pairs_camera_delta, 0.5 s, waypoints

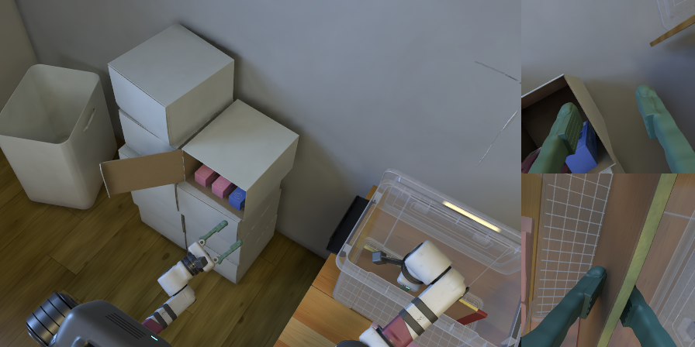R 343 238 1143, 10 33 94, 52 -82 23, 7. L -88 178 1431, 78 -60 19, 63 76 -18, 55. Camera 1911, 7 -59 -80

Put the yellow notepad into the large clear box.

R: position x=+0 y=+0 z=-1 rotation rx=-0.2 ry=+0.4 rz=-0.3 grip=-7 | L: position x=-4 y=-4 z=+13 rotation rx=-2.7 ry=-2.2 rz=-1.1
